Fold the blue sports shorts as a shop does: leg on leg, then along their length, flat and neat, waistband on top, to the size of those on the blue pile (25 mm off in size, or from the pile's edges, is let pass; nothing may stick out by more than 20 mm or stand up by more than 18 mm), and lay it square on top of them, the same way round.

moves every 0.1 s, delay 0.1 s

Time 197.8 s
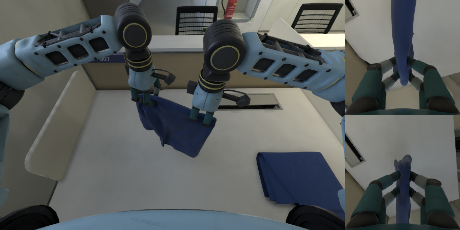C555 R520588307500600501463500407003t519494630i519513631m481511631r481493630e593548290 L478588323500600501463501407001t518508630i519491631m481492632r481510632e407545296 E500555

R514498491499486499500 L509498471499486500500
R514499492500487499500 L509498472499487500500
R512499492500487500500 L508498474500488500500
R511499493500488500500 L508498476500488500500
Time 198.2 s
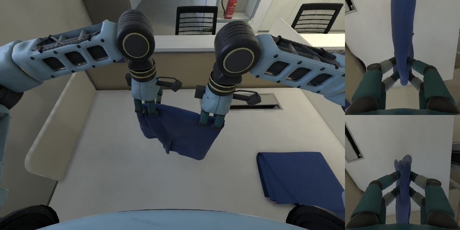C555 R524587304500600500478500402003t520494630i519513631m481511631r481493630e597549287 L481587314500600500478500402001t518508630i519491631m481492632r481510632e408545296 E500555

R510498493500489500500 L508498477500489500500
R509498494500490499500 L508498478499490500500
R508498494500490499500 L507499479499490500500
R507499495500491499500 L506499481499491500500
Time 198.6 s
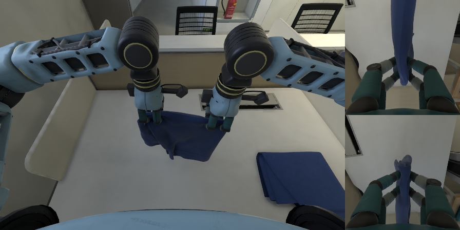C555 R528587302500600500490500400003t520494630i519513631m481511631r481493630e600549285 L484587306500600501491501400001t518508630i519491631m481492632r481510632e409544297 E500555

R505499496 L504499487
R502499497500497500500
hold
hold
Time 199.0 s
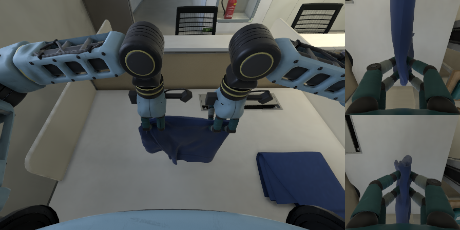C555 R530587301500600500498500400003t520494630i519513631m481511631r481493630e602549283 L485587302500600500498500400001t518508630i519491631m481492632r481510632e410544297 E500555

hold
R500499499
hold
hold
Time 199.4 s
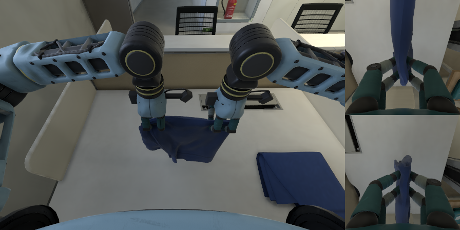C555 R530587301500600500498500400003t520494630i519513631m481511631r481493630e602549283 L485587302500600500498500400001t518508630i519491631m481492632r481510632e410544297 E500555

R500499499500499500500
hold
hold
L500499499501499499500
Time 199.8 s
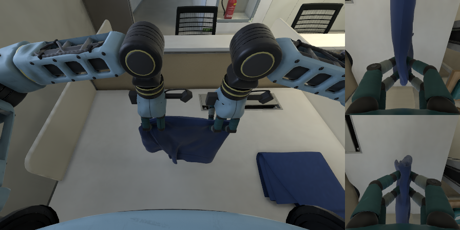C555 R530587301500600500499500400003t520494630i519513631m481511631r481493630e602549283 L485587302500600500498500400001t518508630i519491631m481492632r481510632e410544297 E500555

hold
hold
L499499498500500500500
hold
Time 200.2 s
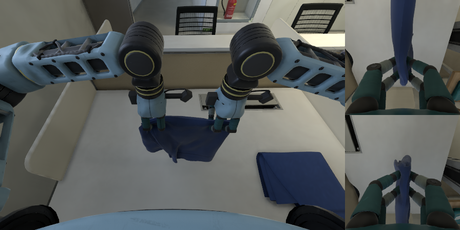C555 R530587301500600500499500400003t520494630i519513631m481511631r481493630e602549283 L486587302501600500499500400001t518508630i519491631m481492632r481510632e410544297 E500555

B500499500
B498495500
B496489500
B493481500
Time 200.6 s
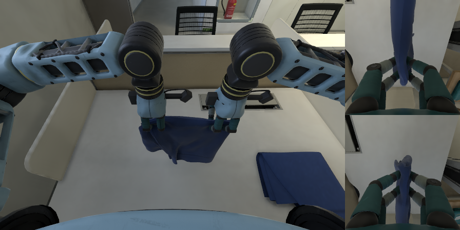C555 R530587301500600500499500400003t520494630i519513631m481511631r481493630e603549283 L486587301501600500498500400001t518508630i519491631m481492632r481510632e410544297 E500555

B490474500
B487466500
B485460499
L502499499 B483454499
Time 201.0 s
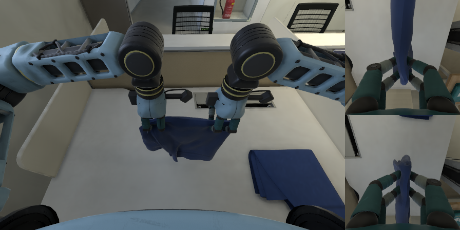C555 R530587301500600500499500400003t520494630i519513631m481511631r481493630e603549283 L486587301501600500498500400001t518508630i519491631m481492632r481510632e411544297 E500555

B481449500
B480444500
B478439500
B476436499
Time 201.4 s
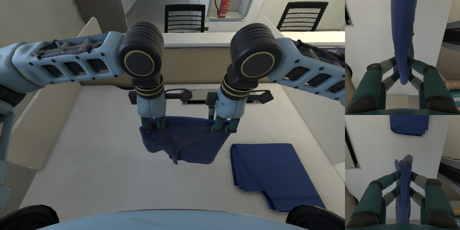C555 R530587301500600500499500400003t520494630i519513631m481511631r481493630e603549283 L486587301501600500498500400001t518508630i519491631m481492632r481510632e411544297 E500555

B475433499
B475432499
B475430500
B474430500
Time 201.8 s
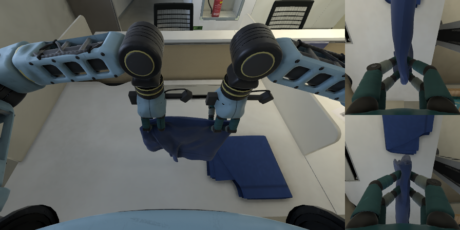C555 R530587301500600500499500400003t520494630i519513631m481511631r481493630e602549283 L485587302500600500498500400001t518508630i519491631m481492632r481510632e410544297 E500555

B474431500
B475433499
B476435499
B477438500
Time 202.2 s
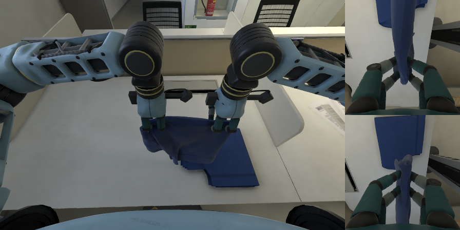C555 R530587301500600500499500400003t520494630i519513631m481511631r481493630e602549283 L485587302500600500498500400001t518508630i519491631m481492632r481510632e410544297 E500555

B478441500
B480446500
B482451499
B485457500
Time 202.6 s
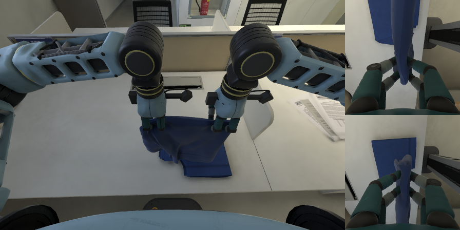C555 R530587301500600500499500400003t520494630i519513631m481511631r481493630e601549283 L485587302500600500498500400001t518508630i519491631m481492632r481510632e409544297 E500555

B487463500
B489470500
B491477499
B494484500
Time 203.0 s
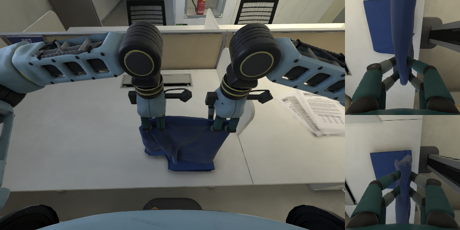C555 R530587301500600500499500400003t520494630i519513631m481511631r481493630e601549283 L485587302500600500498500400001t518508630i519491631m481492632r481510632e409544297 E500555

B497492500
hold
hold
hold
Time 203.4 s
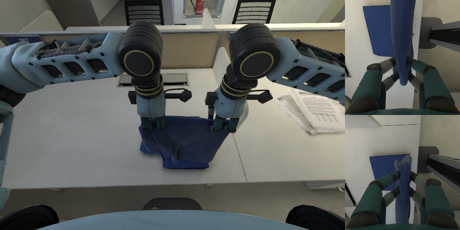C555 R530587301500600500499500400003t520494630i519513631m481511631r481493630e601549284 L485587302500600500498500400001t518508630i519491631m481492632r481510632e409544297 E500555

hold
hold
hold
hold
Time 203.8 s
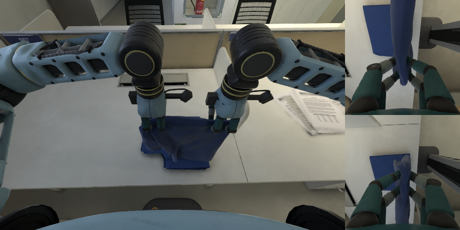C555 R530587301500600500499500400003t520494630i519513631m481511631r481493630e602549283 L485587302500600500498500400001t518508630i519491631m481492632r481510632e410544297 E500555

hold
hold
hold
hold
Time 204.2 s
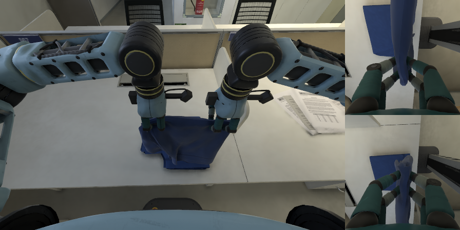C555 R530587301500600500499500400003t520494630i519513631m481511631r481493630e602549283 L486587302500600500498500400001t518508630i519491631m481492632r481510632e410544297 E500555

hold
hold
hold
hold
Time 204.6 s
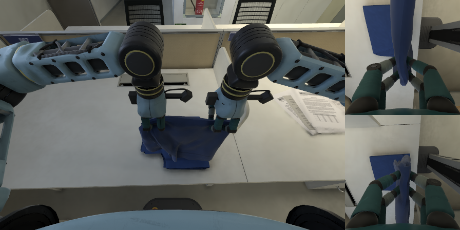C555 R530587301500600500499500400003t520494630i519513631m481511631r481493630e602549283 L485587302500600500498500400001t518508630i519491631m481492632r481510632e410544297 E500555

hold
hold
hold
R498502494 L498502494
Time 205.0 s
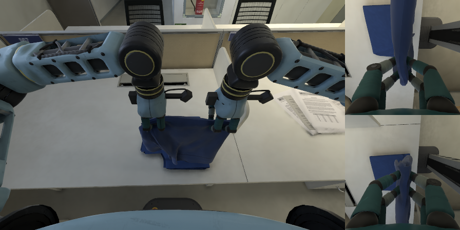C555 R530587301500600500499500400003t520494630i519513631m481511631r481493630e602549283 L485587302500600500498500400001t518508630i519491631m481492632r481510632e410544297 E500555

R496504490 L496505489500499500500
R494506486500499500500 L494507485500498501500
R494506485500498500500 L494508483
R494507485 L494508483500498500500
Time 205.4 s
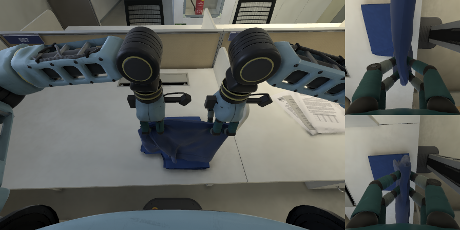C555 R529588299500600500499500400003t520494630i519513631m481511631r481493630e602550283 L485588299500600500499500400001t518508630i519491631m481492632r481510632e409544297 E500555

R495508486500498500500 L494508483500498500500
R495509487500498500500 L495508485
R495510489500498500500 L496509486500498500500
R496511491 L497512489
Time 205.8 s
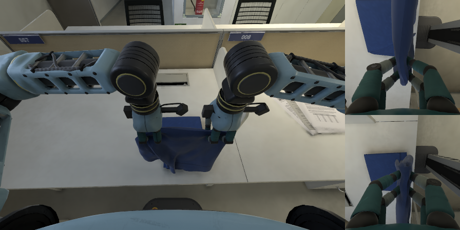C555 R527591295500600500501500400003t520494630i519513631m481511631r481493630e601551284 L483591294500600501501501400001t518508630i519491631m481492632r481510632e407546296 E500555

R497513494 L497514492
R499515496500499500500 L498515496
R500516498 L499515498
R500516500 L500516500
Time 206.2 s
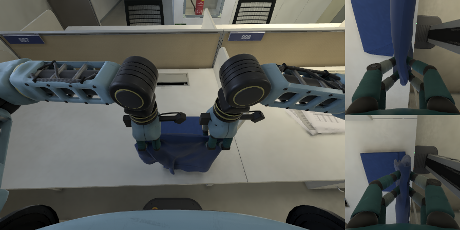C555 R526596293500600500502500400003t520494630i519513631m481511631r481493630e601553284 L482596292500600501502501400001t518508630i519491631m481492632r481510632e406548295 E500555

R500516502 L500516501
R500516503 L499516503
R500516503 L499516504
R499516504 L499516505
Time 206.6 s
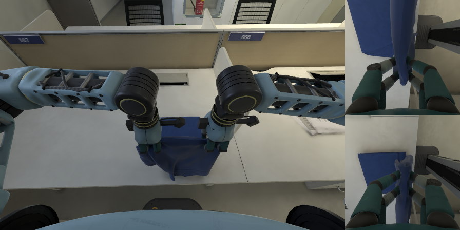C555 R526601293500600500502500400003t520494630i519513631m481511631r481493630e601556283 L482601292500600500502500400001t518508630i519491631m481492632r481510632e406551295 E500555

R499516505 L499516505
R499516506 L499516505
R500515506 L499515506
R500514506 L500514507
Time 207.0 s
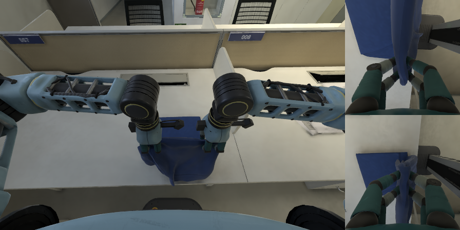C555 R526607295500600500502500400003t520494630i519513631m481511631r481493630e601558283 L482607294500600500502500400001t518508630i519491631m481492632r481510632e405554295 E500555

R500513507 L500514508500500500500
R499512509499500500500 L499512509499500500500
R499511511 L499511511
R499510513498500500500 L499509513498499500500
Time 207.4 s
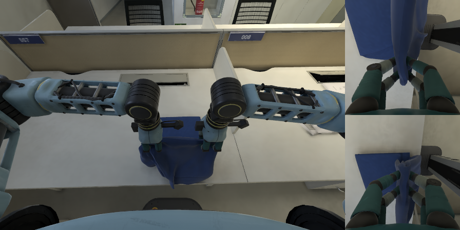C555 R526612298500600500502500400003t520494630i519513631m481511631r481493630e601560283 L482612297500600500502500400001t518508630i519491631m481492632r481510632e405556295 E500555

R499509514498500500500 L499508514498499500500
R499508515498499500500 L499508514498499499500
R499507515498499500500 L499508514498500499500
R499507514498500500500 L499507515498500500500
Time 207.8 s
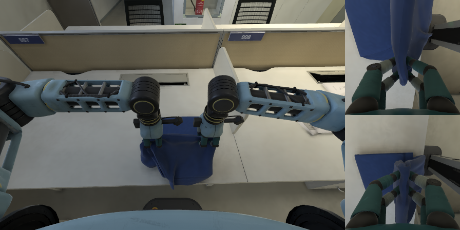C555 R526615303500600497502497400003t520494630i519513631m481511631r481493630e599562284 L482615302500600497502497400001t518508630i519491631m481492632r481510632e406557295 E500555

R499507514498500500500 L499507515498500500500e504500502
R500508514498500500500 L499507515498500500500
R500508514498500500500 L499508514498500500500
R499509514498500500500 L499509514497499500500
